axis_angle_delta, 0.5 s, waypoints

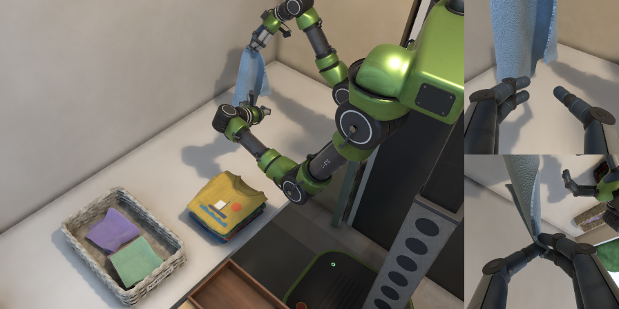R 680 -141 1187, 33 57 -75, -76 64 15, 0, tips 0 -5 141, 12 3 143, -12 4 144. L 590 -63 1003, 41 -80 -44, -89 -46 -1, 33, tips 0 26 145, 12 -24 147, -12 -24 147. Base. Camera -140 978 2050, 44 -54 -72, -77 -64 1

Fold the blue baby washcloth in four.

right position: 0.1 0.1 0.0; rotation: -0.05 0.02 1.00 1.4; thumb: 0.0 2.0 -1.3; index: 0.0 -1.6 -0.9; middle: 0.0 -1.8 -1.0
left position: -0.4 -0.7 0.0; rotation: -0.87 -0.15 -0.47 1.1; gripper: 3.3; thumb: 0.0 0.0 0.0; index: 0.0 0.0 0.0; middle: 0.0 0.0 0.0
base: 0.0 0.0 0.0
